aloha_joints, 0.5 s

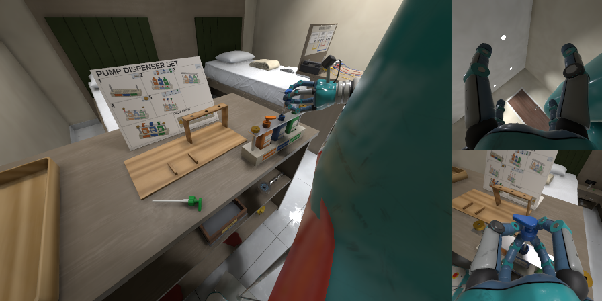R joints -38 26 37 107 107 -45 56, 265 -568 980, 94 14 -33, -8 -81 -58, 19, tips 0 -17 122, 21 0 122, 0 15 122, -12 0 120. L joints 43 -10 4 118 -41 75 -114, 228 105 1460, -71 -41 57, -59 79 -17, 126, tips 0 73 123, 73 0 123, 0 -73 123, -73 0 123. Torso joints 577. Base. Head -52 41. Camera 128 -66 1179, 47 -59 -66, -78 -62 0
[0.753, -0.171, 0.071, 2.063, -0.716, 1.309, -1.983, 1.00, 0.000, 0.073, 0.123, 0.073, 0.000, 0.123, 0.000, -0.073, 0.123, -0.073, 0.000, 0.123, -0.664, 0.457, 0.651, 1.860, 1.861, -0.789, 0.982, 0.15, 0.000, -0.017, 0.122, 0.021, 0.000, 0.122, 0.000, 0.015, 0.122, -0.012, 0.000, 0.120, 0.577, 0.000, 0.000, 0.000, -0.902, 0.722]

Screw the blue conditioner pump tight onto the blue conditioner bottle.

[0.753, -0.171, 0.071, 2.062, -0.716, 1.309, -1.983, 1.00, 0.000, 0.073, 0.123, 0.073, 0.000, 0.123, 0.000, -0.073, 0.123, -0.073, 0.000, 0.123, -0.615, 0.414, 0.629, 1.759, 1.874, -0.814, 0.867, 0.03, 0.000, -0.003, 0.114, 0.001, -0.005, 0.112, -0.001, 0.005, 0.118, -0.006, -0.005, 0.117, 0.577, 0.000, 0.000, 0.000, -0.900, 0.721]
